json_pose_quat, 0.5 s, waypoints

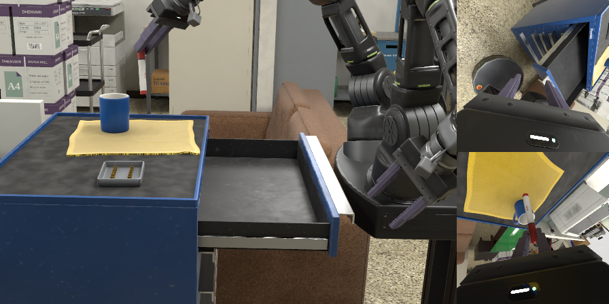R 670 -106 349, 62 -28 -74, 60 77 21, 19. L 156 387 131, 39 -48 -79, 49 -62 61, 60. Camera 455 1455 563, 0 -95 -30, -100 0 2
{"right": {"position": [0.670, -0.106, 0.349], "rotation": [0.363, 0.339, 0.868, -0.020], "gripper": 0.019}, "left": {"position": [0.156, 0.387, 0.131], "rotation": [0.305, 0.893, 0.313, 0.110], "gripper": 0.060}}

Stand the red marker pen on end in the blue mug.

{"right": {"position": [0.757, -0.168, 0.345], "rotation": [0.468, 0.168, 0.863, -0.091], "gripper": 0.010}}
